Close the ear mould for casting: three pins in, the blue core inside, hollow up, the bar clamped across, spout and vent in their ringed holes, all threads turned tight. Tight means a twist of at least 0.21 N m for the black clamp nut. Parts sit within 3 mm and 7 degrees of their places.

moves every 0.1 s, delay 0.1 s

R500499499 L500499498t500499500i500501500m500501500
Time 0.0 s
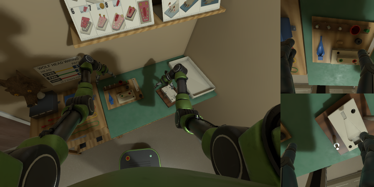C560 R548705384500600507600500503126t500425646i512574647m488574647e557643294 L428694397501600503593498535126t500575645i512426647m488426647e429626304

R501500497 L498496496t500491500i500509500m500509500
R504501495500501500500 L494490493501500500500t500488500i500512500m500512500
R508504490500502500500 L485486485504498500500t500489500i500511500m500511500
R514507485500503500500 L475484474509497501500t500489500i500511500m500511500
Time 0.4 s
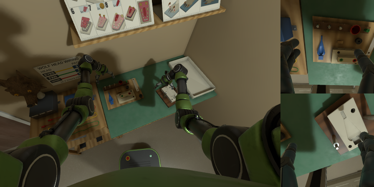C560 R549705383500600507600500503126t500425646i512574647m488574647e557643294 L428692396501600504593498535112t500565646i512436647m488436647e429627303

R519510477500505500500 L463486462517493502500t500489500i500511500m500511500
R525513470500506500500 L455488452526489503500t500489500i500511500m500511500
R528514464500508500500 L448490445531483503500t500489500i500511500m500511500
R529515460500508500500 L445492441533478502500t500489500i500511500m500511500
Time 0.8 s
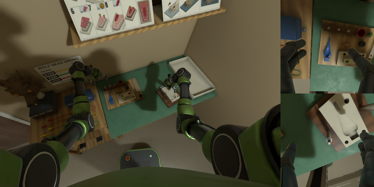C560 R554709377500600507600500498126t500425646i512574647m488574647e559646288 L416688386498598522591492542085t500552646i512449647m488449647e428640287

R529515458500509500500 L442494439529474501500t500489500i500511500m500511500
R528514456500509500500 L440496439522472500500t500489500i500511500m500511500
R526513455500509500500 L438497440513471498500t500489500i500512500m500512500
R524512454500509499500 L437499441507470496500t500488500i500512500m500512500
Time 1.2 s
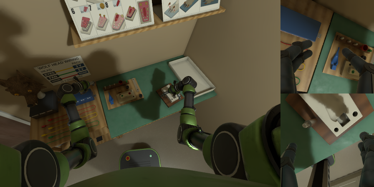C560 R563713365500600507599501489126t500425646i512574647m488574647e560650277 L398686369488587548577478560059t500538646i512463647m488463647e432652259

R521510453500509499500 L437500441504470495500t500488500i500512500m500512500
R519508452500509499500 L437501441502469496500t500498499i500502499m500502499
R516506452500509500500 L437502440501469496500t500495499i500504499m500504499
R514505451500509500500 L437502440501469497500i500502500m500502500
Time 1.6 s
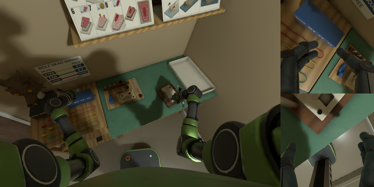C560 R570717350501600507598500479126t500425646i512574647m488574647e558654263 L379686351477586546553471580038t500528646i512473647m488473647e436655247

R512503452499509500500 L437504440501468497500t500495500i500504500m500504500
R510502452499509500500 L438505441500468498500t500497500i500502500m500502500
R508500452499509500500 L438507441499468498500t500500501i500501500m500501500
R506499452500509500500 L438508442498468498500t500497499i500503499m500503499
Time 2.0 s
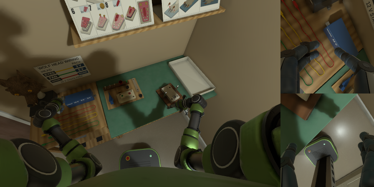C560 R574718336502600507595500470126t500425646i512574647m488574647e554655251 L359688334467587538523469592030t500523645i512476646m488476646e439655242

R504497453500509500500 L438510442497470498500t500499500i500503500m500503500
R502495455500509499500 L438512443497474498500t500497499i500502500m500502500
R500494459499508499500 L442515447498479499500t500500501
R499494465499507499500 L449518453499485500500t500498500i500501500m500501500
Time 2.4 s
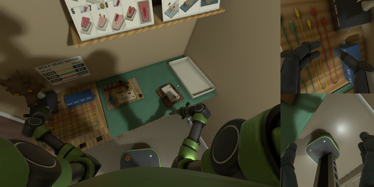C560 R575717322502600507592501460126t500425646i512574647m488574647e547655239 L340691316460588524494471595026t500522645i512478646m488478646e438655242

R499495472499506500500 L461520463499490500500t500501500i500499500m500499500
R499496480 L474520474i500501500m500501500
R500497488500503500500 L485516485t500501500
hold
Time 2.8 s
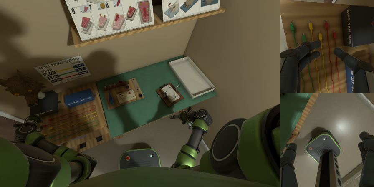C560 R575715314503600506589500455126t500425646i512574647m488574647e541653232 L328697305458589519483472594026t500522645i512479646m488479646e434655243

R501499497
hold
hold
hold
hold
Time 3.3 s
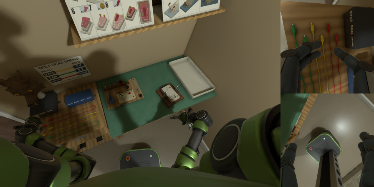C560 R575715313503600506589500454126t500425646i512574647m488574647e540653230 L326699304457589519483472594026t500522645i512479646m488479646e433655243

hold
R501500498 L501499498
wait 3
L501499499
hold
hold
B501498496
B505493486
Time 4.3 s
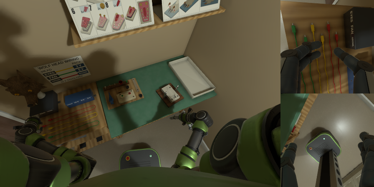C560 R575715312503600506589500454126t500425646i512574647m488574647e540652230 L326699304457589519483472594026t500522645i512479646m488479646e433655243

B511484471
B516476456
B520468442
B523463432
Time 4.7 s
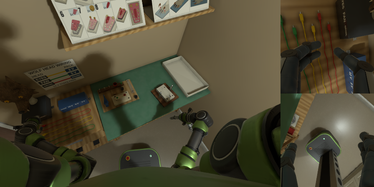C560 R576714313504600506589500454126t500425646i512574647m488574647e542653232 L328699305458589519483471594026t500522645i512479646m488479646e435655245

B525459426
B525458424
B524459424
B523462429
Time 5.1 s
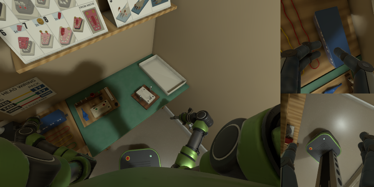C560 R575715312503600506589500454126t500425646i512574647m488574647e540652229 L327699303457589518483472595026t500522645i512479646m488479646e433655242

B520467438
B517473450
B512481463
B507490479
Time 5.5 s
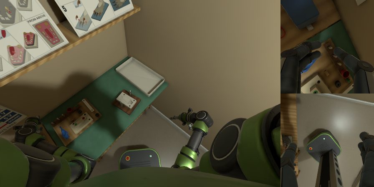C560 R574715311503600506589500454126t500425646i512574647m488574647e539652229 L326699303457588518483472595026t500522645i512479646m488479646e432655242

hold
hold
hold
hold
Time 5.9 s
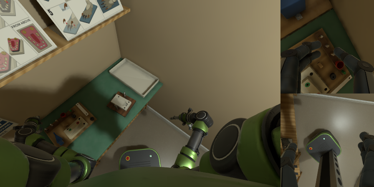C560 R574715312503600506589500454126t500425646i512574647m488574647e539652229 L326699303457588518483472594026t500522645i512479646m488479646e432655243

hold
hold
hold
hold
